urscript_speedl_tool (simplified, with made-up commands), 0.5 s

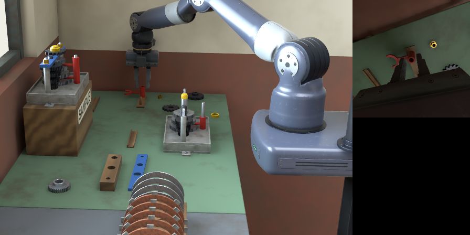R -108 616 1914, 0 100 1, 100 0 -3, 27. Camera 669, 1 36 93, 100 -2 0

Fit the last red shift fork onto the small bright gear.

speedl(in_tool([-0.001, 0.000, 0.013, 0.00, 0.00, 0.00]), a=5)
rq_move(229)
